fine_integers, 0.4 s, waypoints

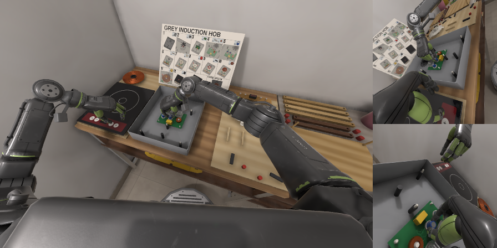R 506 115 37, 2 2 -100, -1 100 2, 5, tips 16 30 124, 16 56 124, 7 45 62, -10 43 56, -22 42 51. L 418 338 110, 4 -2 -100, -48 88 -4, 37, tips 15 -21 124, 23 -73 125, 7 -72 125, -10 -40 66, -22 -39 60. Base. Head 3 55. Camera 94 6 555, 57 3 -82, 5 -100 0
50559,11484,3702,-122,31246,268,547,1567,3033,12388,1615,5631,12429,668,4530,6237,-981,4312,5586,-2180,4153,5071,41801,33785,10962,-7640,30139,-446,3683,1492,-2067,12427,2321,-7268,12540,665,-7232,12484,-1027,-4006,6577,-2172,-3877,5952,0,0,0,484,9568

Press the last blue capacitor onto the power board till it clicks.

50568,11380,3607,-111,31212,260,479,1553,2829,12391,1611,5854,12439,664,4537,6237,-992,4335,5579,-2110,4074,5139,41820,33810,10933,-7609,30106,-415,3758,1493,-2082,12403,2322,-7334,12533,668,-7238,12480,-1034,-4005,6565,-2142,-3870,5958,7,-8,-5,487,9567
